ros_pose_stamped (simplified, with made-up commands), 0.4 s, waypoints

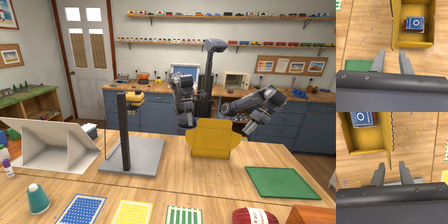R 596 -142 218, 20 18 -96, 98 0 21, 30. L 593 160 189, 18 -57 -80, -98 -3 -20, 30. Base. Camera 1434 -185 627, -92 -9 -39, -11 99 3
right_pose: {position: {x: 0.5964, y: -0.1420, z: 0.2176}, orientation: {x: 0.694, y: 0.707, z: 0.136, w: 0.010}}
right_gripper: {position: 0.0299}
left_pose: {position: {x: 0.5926, y: 0.1600, z: 0.1892}, orientation: {x: 0.661, y: -0.680, z: 0.284, w: 0.142}}
left_gripper: {position: 0.0299}
base: {forward: 0.0000, left: 0.0000, turn_left: 0.000}

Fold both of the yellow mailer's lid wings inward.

right_pose: {position: {x: 0.5958, y: -0.1420, z: 0.2179}, orientation: {x: 0.694, y: 0.707, z: 0.136, w: 0.010}}
left_pose: {position: {x: 0.5984, y: 0.1574, z: 0.1855}, orientation: {x: 0.649, y: -0.690, z: 0.286, w: 0.145}}
base: {forward: 0.0001, left: 0.0000, turn_left: 0.000}
